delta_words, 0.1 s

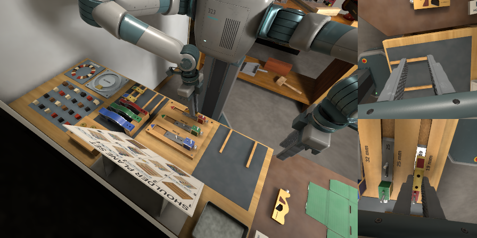R 87 574 458, 17 98 -11, 53 0 85, 17. L 363 480 223, 0 100 0, -53 0 -85, 40. Base. Camera 649, 3 81 58, 100 -3 0

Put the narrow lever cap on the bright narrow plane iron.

R down 6 close 17 L right 0 tipaway 0 B500500500
